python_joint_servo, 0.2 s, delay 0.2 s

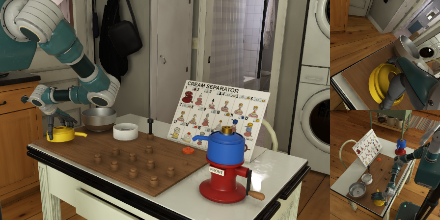R joints 46 2 -102 92 8 -80 90, 368 199 820, -1 -1 -100, 97 26 -1, 96, tips -1 -18 116, 23 104 120, 4 109 119, -15 108 116, -31 125 83. Torso joints 815. Camera -517 -962 1329, 80 53 -27, 56 -83 2
arm.servo_j([0.807, 0.028, -1.778, 1.602, 0.145, -1.390, 1.563])
arm.gripper.move(0.096)
arm.move_thumb(-0.001, -0.018, 0.116)
arm.move_index(0.023, 0.104, 0.120)
arm.move_middle(0.004, 0.109, 0.119)
arm.move_ring(-0.015, 0.108, 0.116)
arm.move_little(-0.031, 0.125, 0.083)
torso.move(0.815)

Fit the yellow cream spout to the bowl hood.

arm.servo_j([0.822, 0.213, -1.697, 1.869, 0.162, -1.633, 1.680])
arm.gripper.move(0.094)
arm.move_thumb(-0.003, -0.007, 0.120)
arm.move_index(0.022, 0.098, 0.121)
arm.move_middle(0.004, 0.103, 0.120)
arm.move_ring(-0.014, 0.103, 0.117)
